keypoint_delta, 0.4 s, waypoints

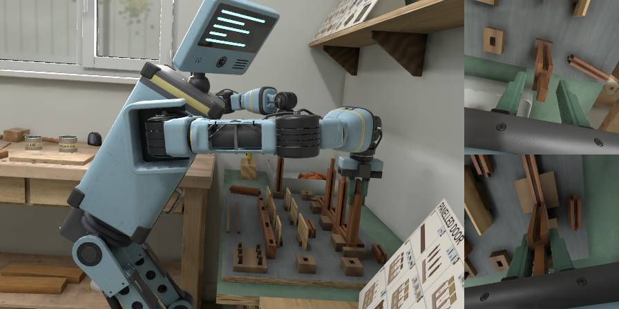R 370 328 1160, 0 100 0, 100 0 0, 22. L 218 298 1699, 0 100 0, -100 0 0, 43. Base. Camera 504, 1 18 98, 100 -6 0

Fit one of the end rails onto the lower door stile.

R500503499481499501517499501 L500507500 B500500500
